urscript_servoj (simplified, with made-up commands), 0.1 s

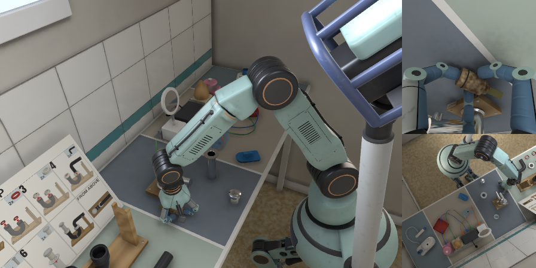R joints -18 18 107 -17 49 31, 421 99 14, -1 -17 -98, 100 -2 0, 32, tips 0 -24 131, 22 11 133, -21 11 131. Torso joints 147. Base. Camera 198 724 855, 17 -77 -62, -98 -19 -3
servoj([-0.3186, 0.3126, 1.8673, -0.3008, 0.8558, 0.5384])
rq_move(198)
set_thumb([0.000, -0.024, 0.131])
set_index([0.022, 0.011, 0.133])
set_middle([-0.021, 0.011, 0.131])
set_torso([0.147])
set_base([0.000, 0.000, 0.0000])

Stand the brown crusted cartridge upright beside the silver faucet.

servoj([-0.3366, 0.2901, 1.9095, -0.3260, 0.8177, 0.4225])
rq_move(224)
set_thumb([0.000, -0.021, 0.129])
set_index([0.014, 0.009, 0.128])
set_middle([-0.015, 0.009, 0.129])
set_base([0.000, 0.000, -0.0001])
